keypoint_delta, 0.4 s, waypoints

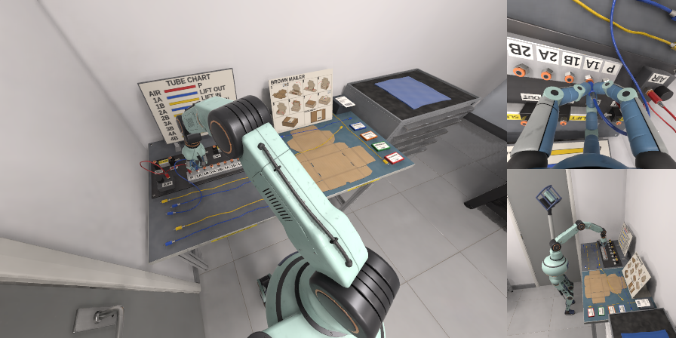R -275 637 496, -17 98 -2, -98 -17 -10, 5, tips 0 -9 145, 9 6 146, -9 6 146. Base. Head -20 53. Camera 709, 0 80 60, 100 0 0

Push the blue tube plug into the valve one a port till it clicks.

R499517500535507503467495497t500529479i463478462m537479463 B500500500
